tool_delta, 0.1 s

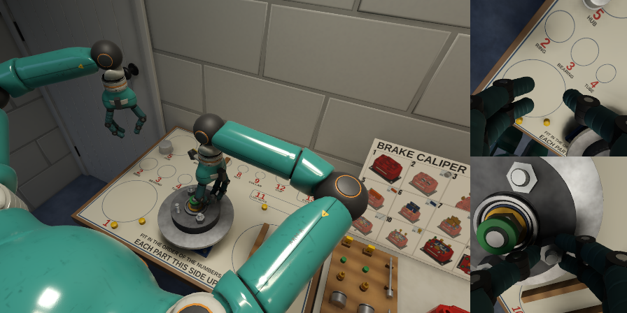R -39 579 462, 1 100 -1, 65 0 76, 14, tips 0 -15 145, 12 14 146, -12 17 146. L -308 498 650, 0 100 0, 97 0 23, 27, tips 0 23 145, 12 -21 146, -12 -22 146. Base. Camera 710, 3 67 74, 100 -5 0

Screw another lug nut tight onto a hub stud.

R500500499500500502503t500498500i500502500m500502500 L500500500500500500499t500500500i500501500m500501500 B500500500
